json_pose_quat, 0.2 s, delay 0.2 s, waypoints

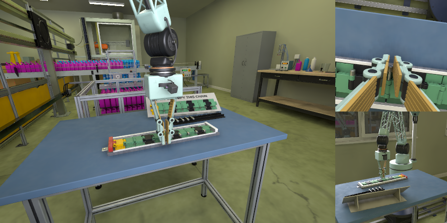R 377 -459 39, -1 -1 -100, 0 100 -1, 9. Camera -152 -304 324, 91 -29 -31, -31 -95 -3
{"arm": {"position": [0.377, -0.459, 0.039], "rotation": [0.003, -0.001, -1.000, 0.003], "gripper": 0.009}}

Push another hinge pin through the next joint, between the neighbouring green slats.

{"arm": {"position": [0.392, -0.459, 0.039], "rotation": [-0.001, 0.000, -1.000, 0.002], "gripper": 0.000}}
